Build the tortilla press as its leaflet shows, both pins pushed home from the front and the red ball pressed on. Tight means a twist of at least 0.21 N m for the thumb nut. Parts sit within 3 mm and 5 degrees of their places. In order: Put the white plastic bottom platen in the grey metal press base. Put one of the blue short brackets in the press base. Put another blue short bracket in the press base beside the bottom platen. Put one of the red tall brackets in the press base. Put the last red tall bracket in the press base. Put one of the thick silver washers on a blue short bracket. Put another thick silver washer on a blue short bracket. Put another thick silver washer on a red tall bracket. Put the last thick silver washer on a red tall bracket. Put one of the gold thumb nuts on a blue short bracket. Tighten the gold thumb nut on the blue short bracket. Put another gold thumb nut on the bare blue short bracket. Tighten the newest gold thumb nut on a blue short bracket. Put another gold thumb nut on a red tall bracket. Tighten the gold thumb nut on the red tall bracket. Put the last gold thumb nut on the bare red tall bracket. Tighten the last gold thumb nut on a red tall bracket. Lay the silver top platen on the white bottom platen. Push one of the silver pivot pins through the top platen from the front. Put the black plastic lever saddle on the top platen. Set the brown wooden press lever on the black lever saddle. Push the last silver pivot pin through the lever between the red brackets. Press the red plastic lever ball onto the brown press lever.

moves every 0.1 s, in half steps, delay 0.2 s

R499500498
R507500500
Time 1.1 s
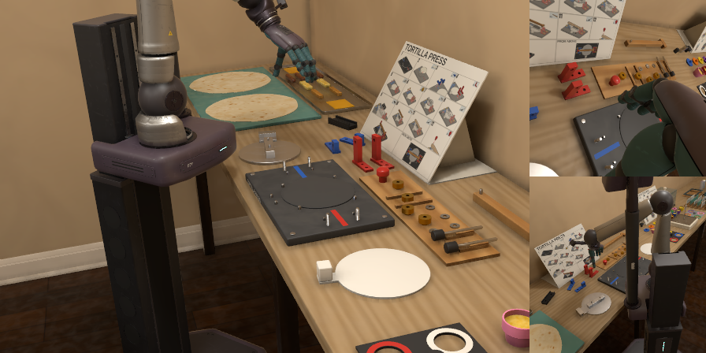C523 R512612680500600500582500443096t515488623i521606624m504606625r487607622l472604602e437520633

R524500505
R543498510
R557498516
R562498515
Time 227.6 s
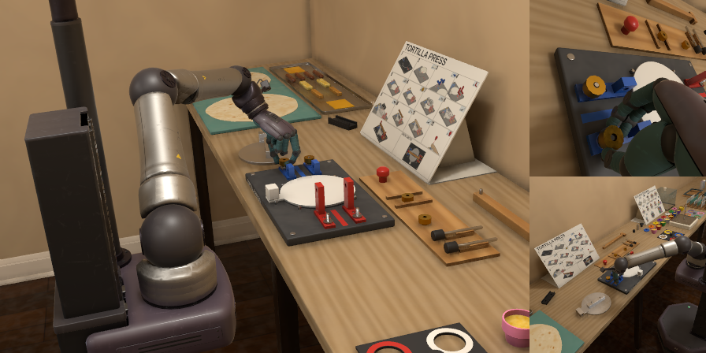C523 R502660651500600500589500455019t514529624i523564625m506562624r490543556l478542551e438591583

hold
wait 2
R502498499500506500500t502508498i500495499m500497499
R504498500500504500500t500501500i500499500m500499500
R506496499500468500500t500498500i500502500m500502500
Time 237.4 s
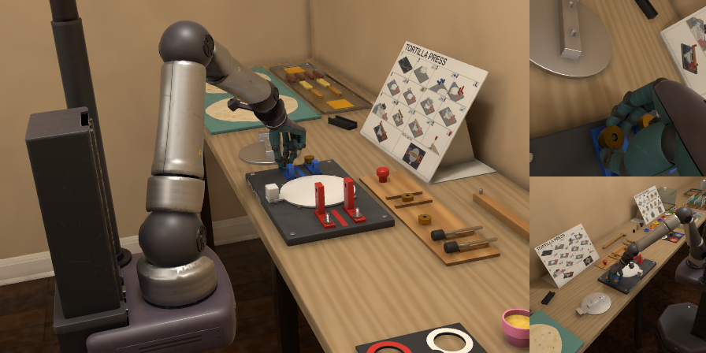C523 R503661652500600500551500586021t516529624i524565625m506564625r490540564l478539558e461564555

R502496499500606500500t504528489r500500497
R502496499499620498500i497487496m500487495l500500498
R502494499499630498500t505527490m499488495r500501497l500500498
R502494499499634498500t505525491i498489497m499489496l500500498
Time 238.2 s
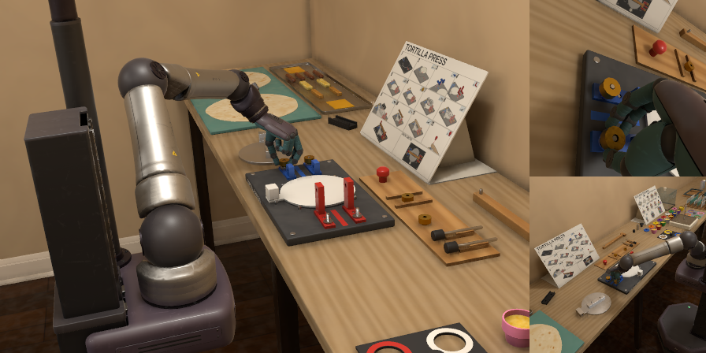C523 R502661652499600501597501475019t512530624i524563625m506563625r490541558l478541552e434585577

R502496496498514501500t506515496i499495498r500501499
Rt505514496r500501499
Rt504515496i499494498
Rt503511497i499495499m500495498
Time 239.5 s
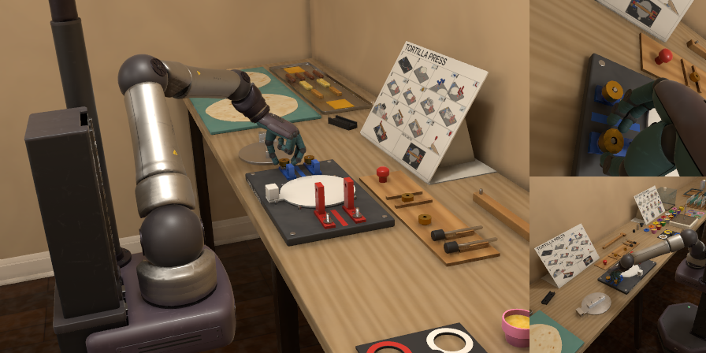C523 R503660652499600500600501503030t513524624i524569625m506569625r490542556l478542551e435580574

R497500499502388499500r500499504
R497496499502408499500t501504500i499496500m501495500r500499508l501498507
R499494498503434501500
R499494498503462501500i500496500m500495500
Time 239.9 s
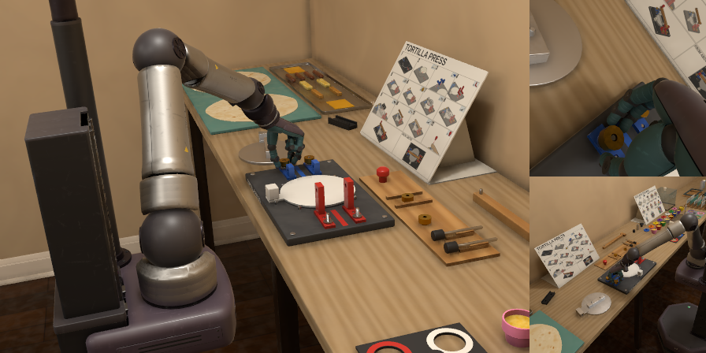C523 R503661651499600499572501570031t514523624i524569625m506569625r490541560l478542553e450567561

R499496498503488501500t500503501i500501500m500497500
R498498497500516500500t500503499i500498499m500498499
R498500497500548500500t502519494i499490497m500491496r500500498l500500499
R499500498500574500500t503532487i498483495m499485493r500500497l501500497
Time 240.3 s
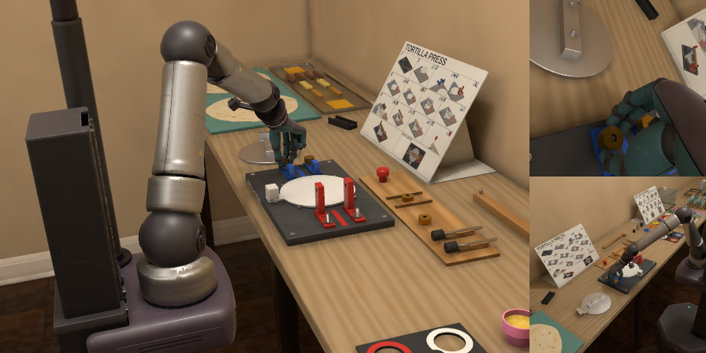C523 R503661652500600500548500588023t515526624i524566625m506564625r490540566l479539559e462564555

R497498499500596500500t504534485i497481493m499484492
R499496498500614500500t506534485i497481494m499484493r500500497l501501497
R500496500499626498500t508532486i497483494r500500497e393588582
R500496500501632497500t508529488i497485495m499487494r500500497l500500498
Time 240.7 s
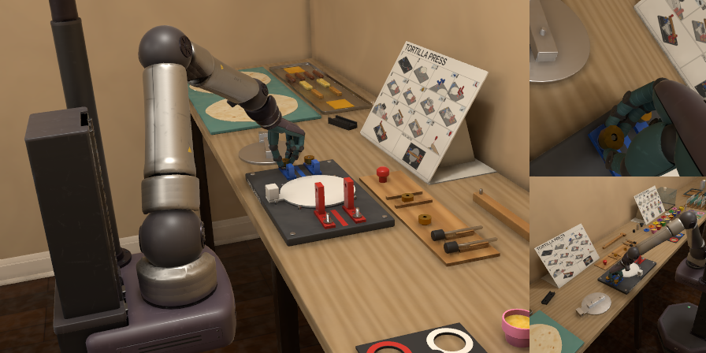C523 R503661651499600500576501565017t512530623i524564625m506561624r490540564l479539557e448568561

R500496500498634497500t508526490i497488496m499489495r500500497l500500498
R500496500499634498500t508520494i498491497m499492497
R500498500499608498500t504510498i499495499m500496499r500500499
R502498499500568500500t499500500i501500500m501500500r500500502l500500501
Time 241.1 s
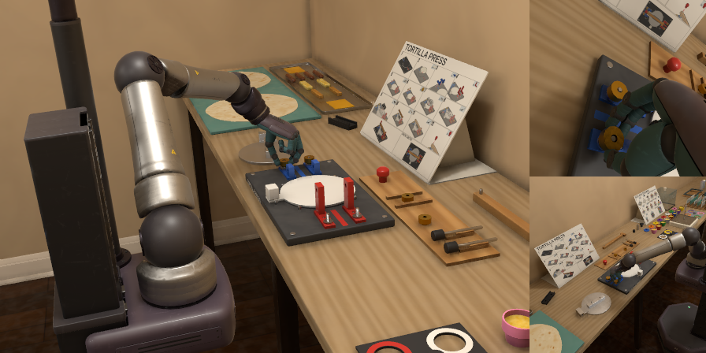C523 R502661651499600500600501495017t512530623i524563625m506561624r490540560l479540554e434583575

R502498499500506500500t500498500i500502500m501502500r500500502
R502498499500442500500t501496499i500504499m500504499
R501498497500396500500t503496500i500506500m500507500r500500502l500500502
R500498496500374500500t504497500i500504500m500507500
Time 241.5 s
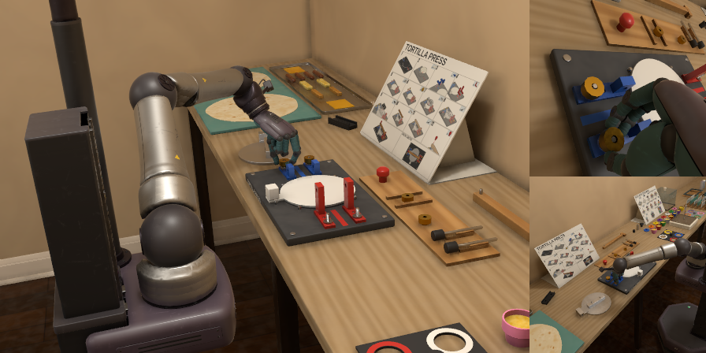C523 R503661652500600500587500451021t510527624i525564625m507563625r491540561l479540554e437594584

R500498496500370500500i500502501r500500502l500500503
R498500497500368500500m500501500r500500502
R498500497500374500500t501501500
R498500497503384501500t501501501i499500500r500500502l500500501
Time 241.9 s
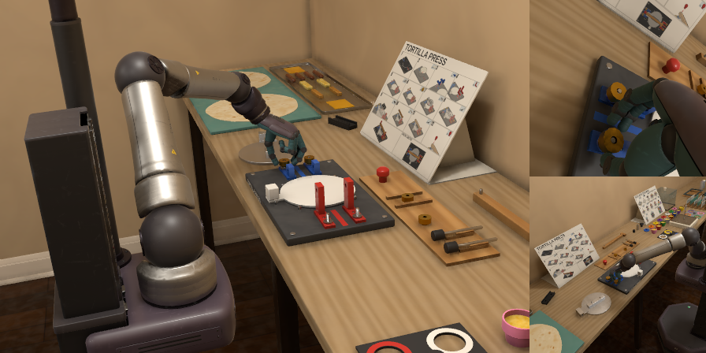C523 R503661652499600500599501514031t514523624i524569625m507570625r491540563l478540557e435579572

R499496498503398501500t501503501i499495500m499496501r499500502l500499502
R502494499504422500500t500504501
R502492499503450498500t500505500i500495500m500495500
Rt500506500i500497500m500495500
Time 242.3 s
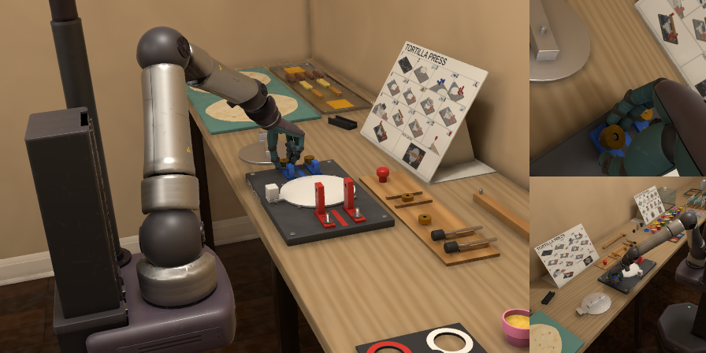C523 R502661652499600499561501579028t515525625i523567626m506568626r490540565l478539559e457565557

R497496499500500500500t501508498i500496499m500496498l501500499
R498500497499532503500t502518494i499491497m500493496r500501498l501500497
R499500498499562503500t502523491i498488495m500491495r500500497
R499498498500586500500t502520493i498489496m500493497
